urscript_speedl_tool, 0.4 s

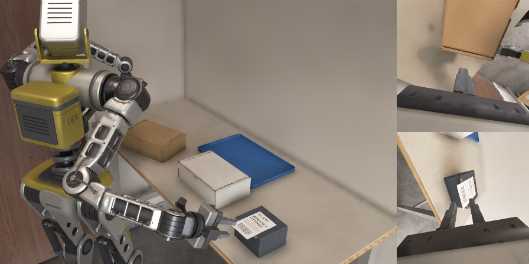R 91 760 878, 73 49 48, 41 -87 27, 30. L -304 725 1617, 0 100 0, -59 0 -81, 0. Base. Camera 865, 0 46 89, 100 -1 0

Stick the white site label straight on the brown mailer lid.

speedl(in_tool([0.001, 0.001, 0.101, -0.03, -0.01, 0.01]), a=5) # right
rq_move(185) # right
speedl(in_tool([0.000, 0.000, 0.000, 0.00, 0.00, 0.00]), a=5) # left
rq_move(255) # left
set_base([0.000, 0.000, 0.000])
